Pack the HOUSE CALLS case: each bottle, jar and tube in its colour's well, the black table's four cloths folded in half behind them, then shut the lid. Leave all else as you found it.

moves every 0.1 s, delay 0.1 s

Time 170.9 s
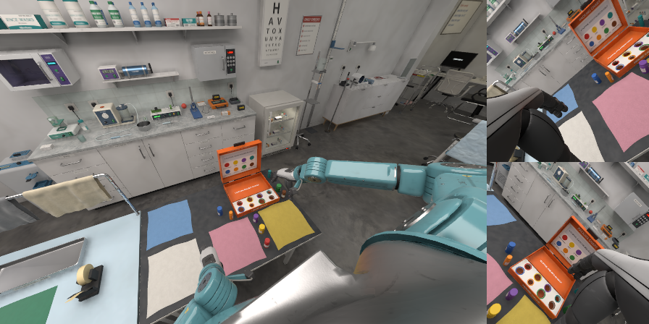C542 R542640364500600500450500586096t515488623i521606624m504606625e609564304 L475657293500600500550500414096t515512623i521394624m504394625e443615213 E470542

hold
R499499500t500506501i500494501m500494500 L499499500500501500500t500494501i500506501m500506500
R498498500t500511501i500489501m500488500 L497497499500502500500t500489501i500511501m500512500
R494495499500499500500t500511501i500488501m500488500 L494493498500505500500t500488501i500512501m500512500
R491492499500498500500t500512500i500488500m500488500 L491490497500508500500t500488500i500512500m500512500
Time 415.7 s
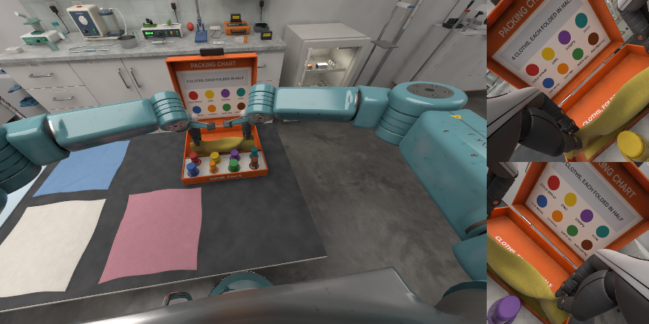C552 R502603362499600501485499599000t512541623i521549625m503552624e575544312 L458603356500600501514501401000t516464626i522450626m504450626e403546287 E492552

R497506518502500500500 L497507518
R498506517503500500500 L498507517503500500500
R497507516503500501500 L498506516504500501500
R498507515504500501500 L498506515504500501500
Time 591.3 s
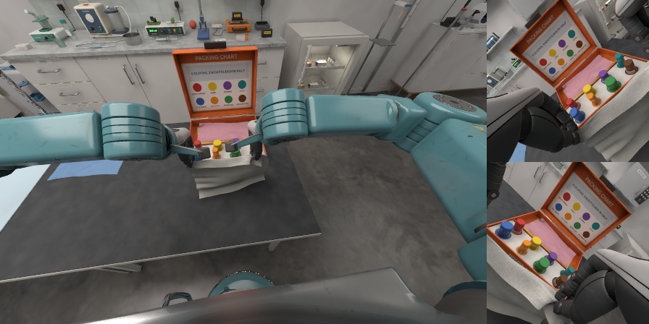C552 R508586328501600500487500599000t514533624i521545624m503545625e584548309 L463584318500600500514500401000t516456624i522442624m504449624e394542281 E492552

R499478507 L499476506
R499478507 L499476507
R499478508 L499476508
R499479508 L499478508
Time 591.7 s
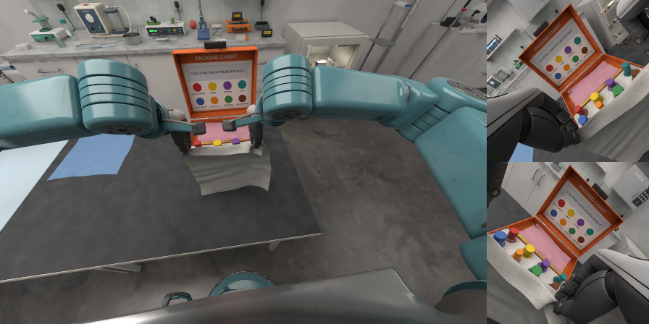C552 R508577330501600500487500599000t514533624i521545624m503545625e583542310 L462574321500600500514500401000t516456624i522442624m504449624e394537282 E492552

R499483508 L499481508
R499487507 L499485507
R500491505 L499490504
R500494503 L500494503
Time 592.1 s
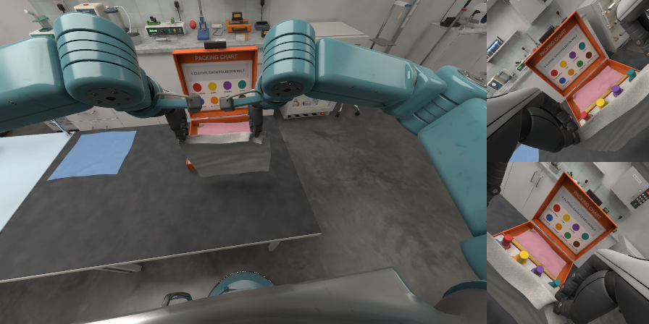C552 R507570334501600500487501599000t514533624i521545624m503545625e582538310 L462567324500600500514500401000t516456624i522442624m504449624e395533282 E492552

hold
hold
L499500500
hold
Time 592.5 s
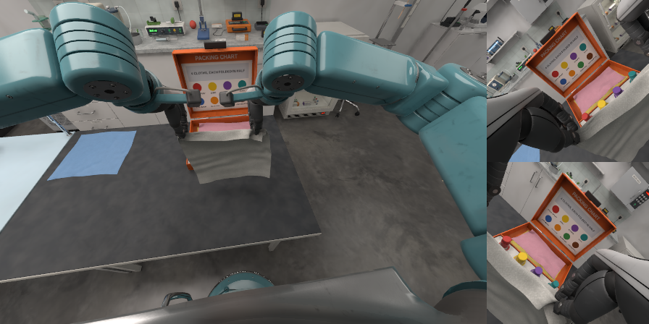C552 R507569334501600500487501599000t514533624i521545624m503545625e582537310 L462566325500600500514500401000t516456624i522442624m504449624e395532282 E492552

hold
hold
hold
hold
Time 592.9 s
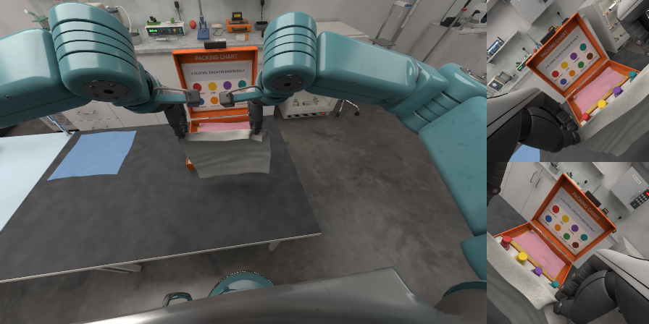C552 R507569334501600500487500599000t514533624i521545624m503545625e582537310 L462566325500600500514500401000t516456624i522442624m504449624e395532282 E492552

hold
hold
hold
hold
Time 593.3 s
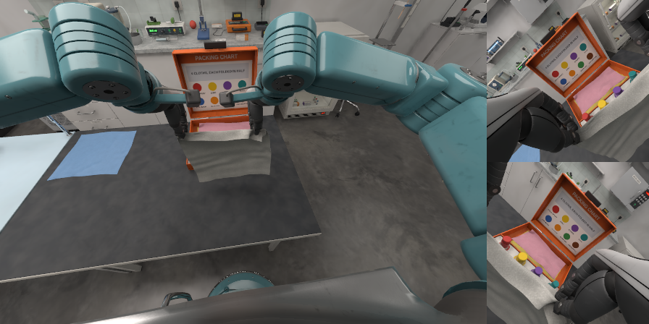C552 R507569334501600500487500599000t514533624i521545624m503545625e582538310 L462566325500600500514500401000t516456624i522442624m504449624e395532282 E492552

hold
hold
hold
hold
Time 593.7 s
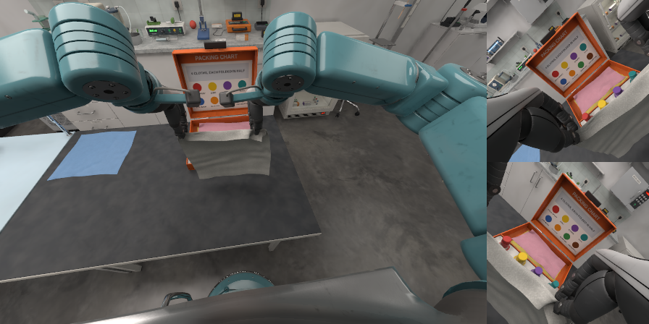C552 R507569334501600500487500599000t514533624i521545624m503545625e582538311 L462566325500600500514500401000t516456624i522442624m504449624e395532282 E492552

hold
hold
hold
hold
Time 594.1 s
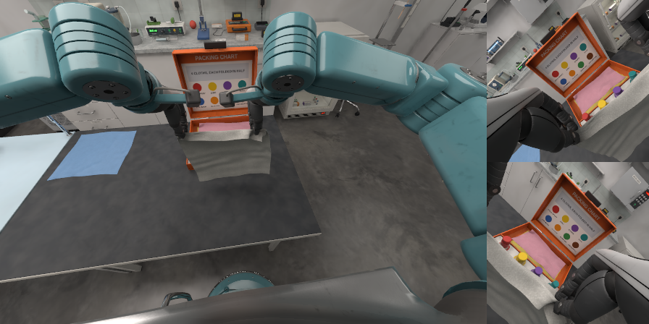C552 R507569334501600500487500599000t514533624i521545624m503545625e582538311 L462566325500600500514500401000t516456624i522442624m504449624e395532282 E492552

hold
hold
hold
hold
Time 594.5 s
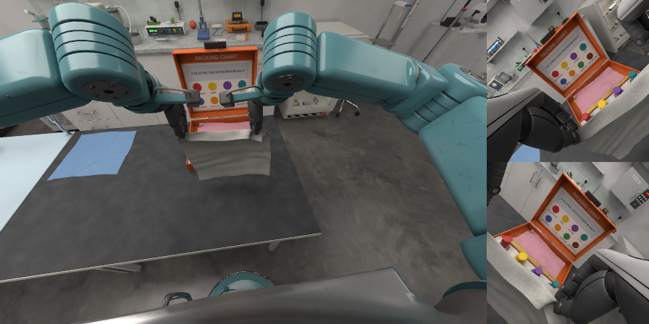C552 R507569334501600500487500599000t514533624i521545624m503545625e582538311 L462566325500600500514500401000t516456624i522442624m504449624e395532282 E492552

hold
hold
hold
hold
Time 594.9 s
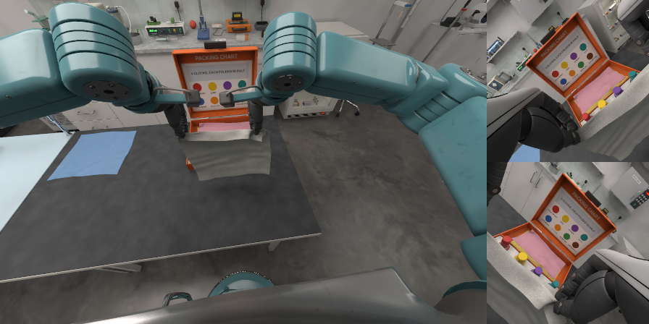C552 R507569334501600500487500599000t514533624i521545624m503545625e582538311 L462566325500600500514500401000t516456624i522442624m504449624e395532282 E492552

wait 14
B501500500
B509500500
B523499500
B535499500
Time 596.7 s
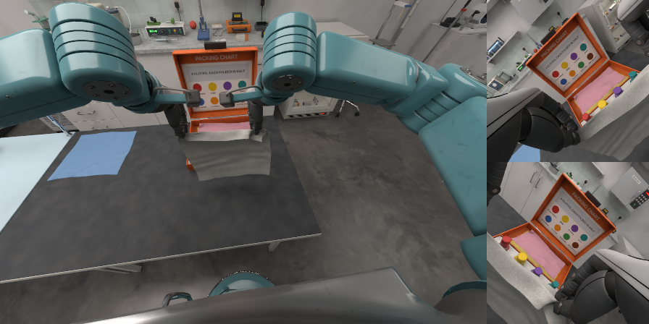C552 R507569334501600500487500599000t514533624i521545624m503545625e582538311 L462565325500600500514500401000t516456624i522442624m504449624e395532283 E492552

B537499500
B528500500
B512500500
Rt504532486
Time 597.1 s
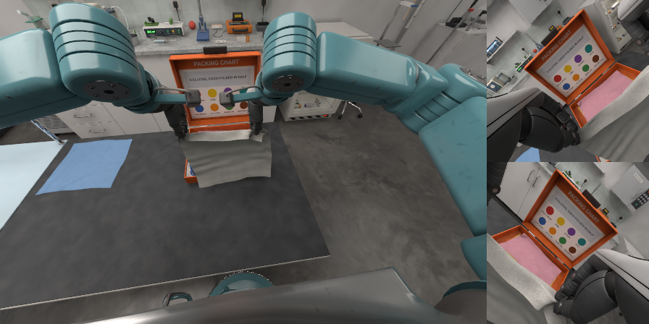C552 R507569334501600499487501599000t514533624i521545624m503545625e582537309 L462566324500600500514500401000t516456624i522442624m504449624e395532281 E492552

hold
hold
hold
hold
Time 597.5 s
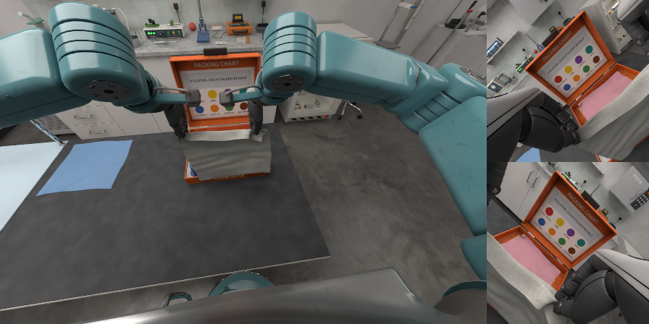C552 R507569334501600500487500599000t514533624i521545624m503545625e582538311 L462566325500600500514500401000t516456624i522442624m504449624e395532282 E492552

hold
R500498500 L500497500
R500495500 L500494500
R499491499 L500488500
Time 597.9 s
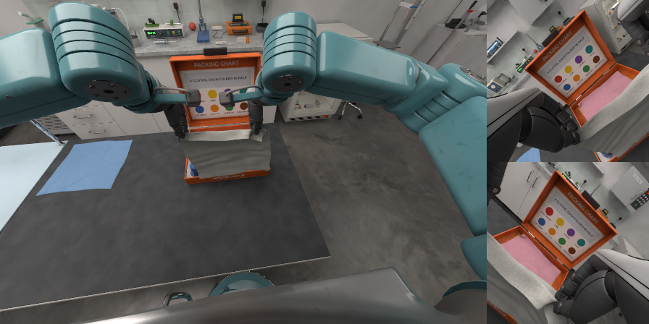C552 R507569334501600500487500599000t514533624i521545624m503545625e582537311 L462565325500600500514500401000t516456624i522442624m504449624e395532282 E492552

R499488498 L501482500
R499486499500499501500 L500480501
R500485502e501486499 L500480503
R499488510e500483499 L499483512
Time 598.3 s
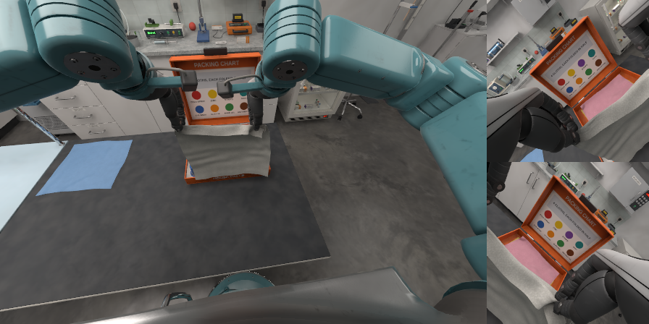C552 R507564334500600500486500599000t514533624i521545624m503545625e581535311 L462559325500600500514500401000t516456624i522442624m504449624e396528282 E492552

R497491519e499485499 L497487521
R496494526e494494501 L496491528
R496496530e493499502 L496495530
R496499530e493501502 L496498530
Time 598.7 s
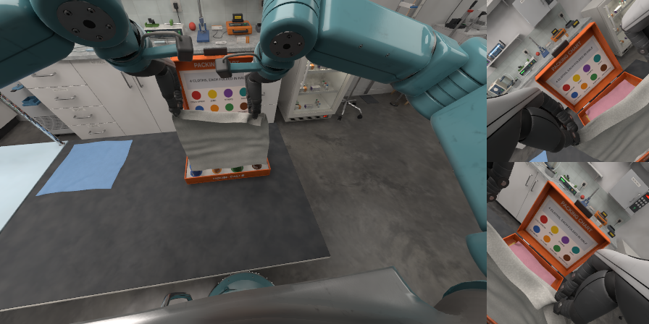C552 R506560341500600500486500599000t514533624i521545624m503545625e580530311 L461553332500600500514500401000t516456624i522442624m504449624e398526284 E492552

R496499529501500500500 L496499530
R496500527 L496501529
R497501527 L496502528
R497502527 L496501528
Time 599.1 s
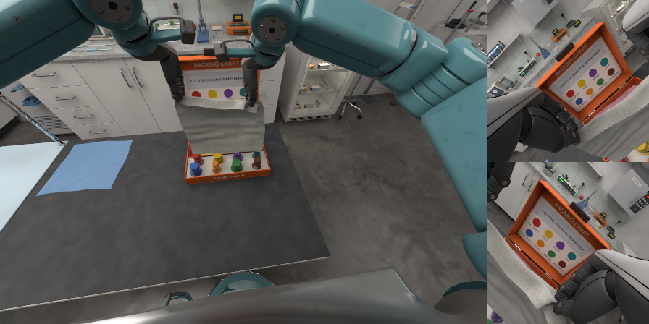C552 R504560353500600500486500599000t514533624i521545624m503545625e577530312 L459552345500600499514499401000t516456624i522442624m504449624e402526286 E492552

R497503526 L496502527
R496507525 L496506525
R497512523 L497512522
R498518514 L498519514
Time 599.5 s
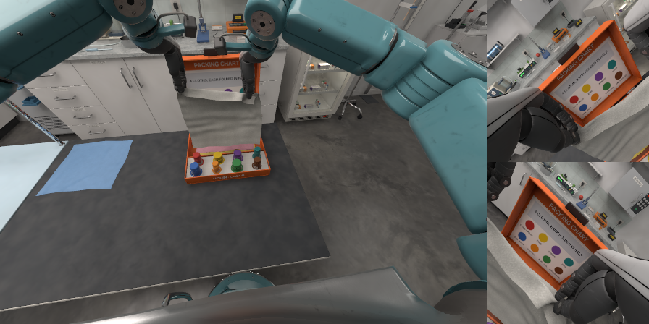C552 R503561364500600500486500599000t514533624i521545624m503545625e572531313 L458554357500600499514499401000t516456624i522442624m504449624e406527288 E492552

R499522506 L499523506e499509501
R500522501 L500521501
R500518499 L500518499
R500514499 L500514499
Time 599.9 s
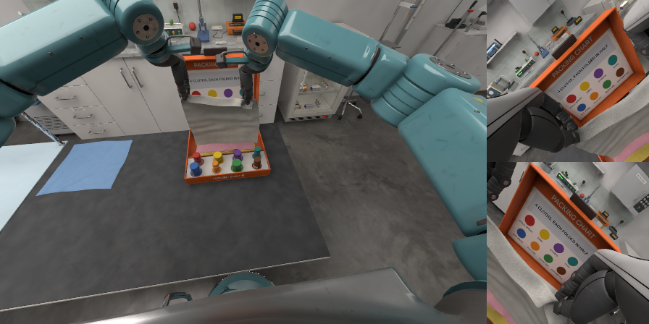C552 R502569368500600500486500599000t514533624i521545624m503545625e571535313 L457562360500600500514500401000t516456624i522442624m504449624e406531289 E492552

R500508499 L500508499
R501504499 L500504499
hold
R500500500
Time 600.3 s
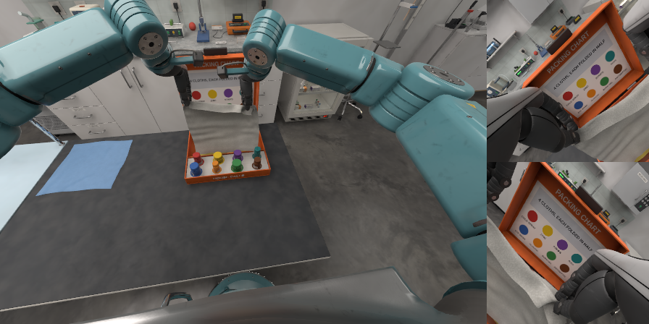C552 R502574368500600500486500599000t514533624i521545624m503545625e572538313 L457566360500600500514500401000t516456624i522442624m504449624e406533289 E492552

hold
hold
hold
hold
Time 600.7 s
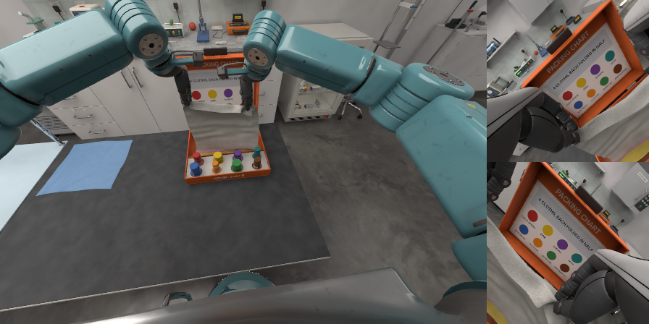C552 R502574368500600500486500599000t514533624i521545624m503545625e572538313 L457567360500600500514500401000t516456624i522442624m504449624e406533289 E492552

hold
hold
hold
R500500499 L500500499
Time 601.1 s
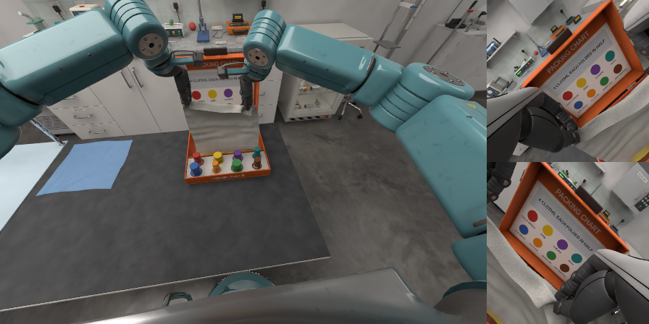C552 R502574368500600500486500599000t514533624i521545624m503545625e572538313 L457566360500600500514500401000t516456624i522442624m504449624e406533289 E492552

R501501496 L500500497
R501503493 L500502494
R501505492 L501504492
R501509493 L501509492
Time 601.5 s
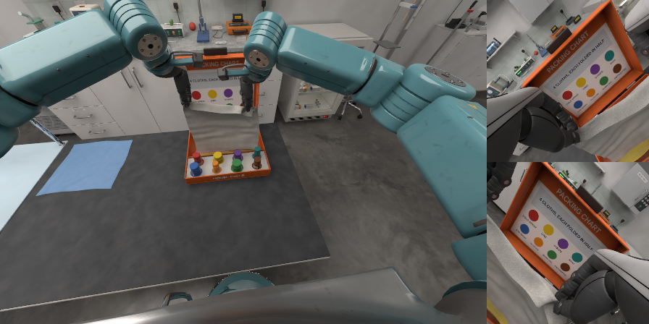C552 R502574366500600500486500599000t514533624i521545624m503545625e572538313 L457567359500600500514500401000t516456624i522442624m504449624e405533288 E492552

R501513495 L501513495
R500515501 L500515501
R499514507 L499515508
R498513511 L498513511501500500500
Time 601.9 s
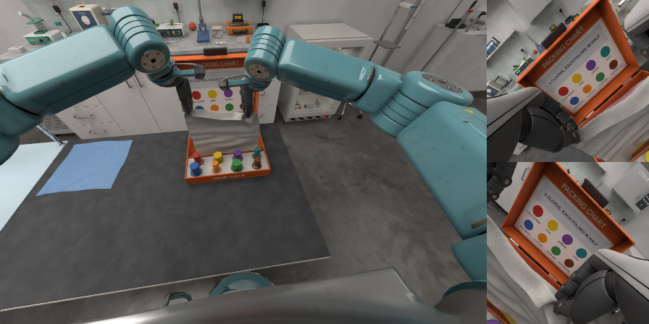C552 R503579364500600500486500599000t514533624i521545624m503545625e574541312 L458571357500600500514500401000t516456624i522442624m504449624e404536288 E492552

R499513512501500500500 L498513512
R498512513502500501500 L498512513502500500500
R498511513503500501500 L498511513502500500500
R498511514503500500500 L498510513503500501500
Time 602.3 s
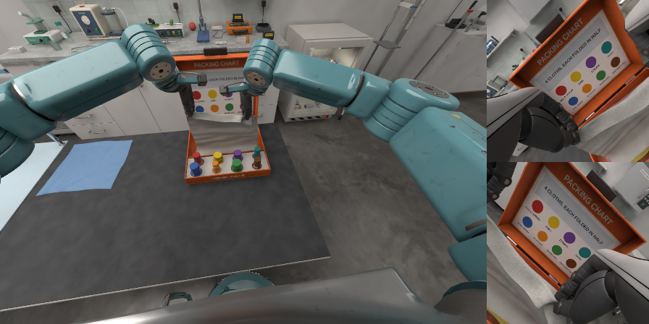C552 R502584369500600501486499599000t514533624i521545624m503545625e572544313 L457577362500600501514501401000t516456624i522442625m504449624e405539289 E492552

R498511514503500500500 L498511514503500501500
R498511513 L498511513503500500500e504503502
R499511513503500501500 L498511513503500500500
R499511513503500501500 L498511513503500500500
